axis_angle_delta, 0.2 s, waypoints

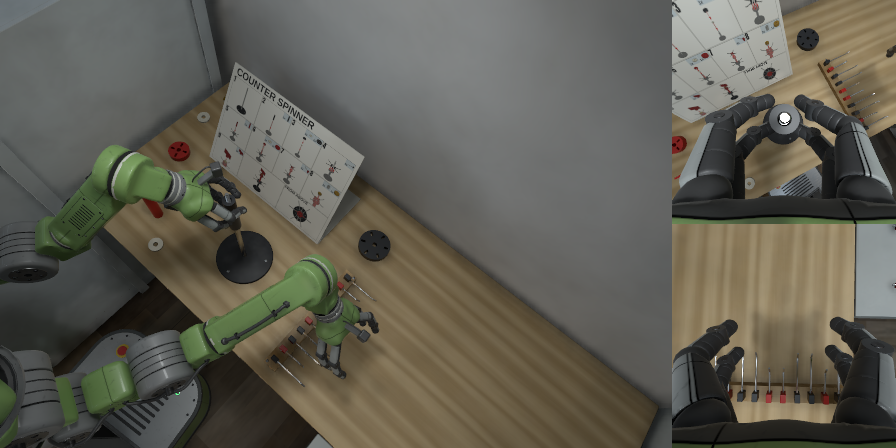R 469 -552 966, -5 -50 -87, -100 9 0, 103, tips 18 -60 147, 18 59 147, -18 59 147, -18 -59 147. L 540 -191 1113, 48 -33 -81, -58 -82 0, 21, tips 18 18 147, 18 -18 146, -18 -17 146, -18 17 146. Base. Camera 267 -545 1938, 40 17 -90, 54 -84 8

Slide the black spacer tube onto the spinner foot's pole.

right position: 0.1 0.0 0.0; rotation: 0.24 -0.46 -0.86 1.0; gripper: 10.3; thumb: 0.0 0.0 0.0; index: 0.0 0.0 0.0; middle: 0.0 0.0 0.0; ring: 0.0 0.0 0.0
left position: -0.2 0.2 -2.8; rotation: -0.57 -0.78 0.26 15.1; gripper: 2.1; thumb: 0.0 0.0 0.0; index: 0.0 -0.1 0.0; middle: 0.0 0.2 -0.1; ring: 0.0 -0.2 -0.1
base: 0.0 0.0 0.0
